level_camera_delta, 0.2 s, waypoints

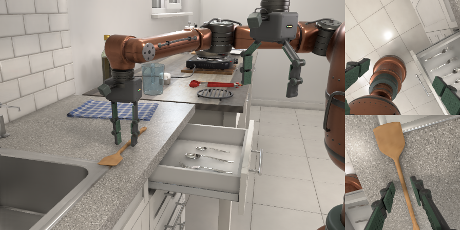R -141 371 905, 0 100 0, -96 0 27, 40. L 231 189 766, 0 100 0, -49 0 87, 138. Camera 555, 0 31 95, 100 0 0

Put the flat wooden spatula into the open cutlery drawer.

R501508500 L500500500
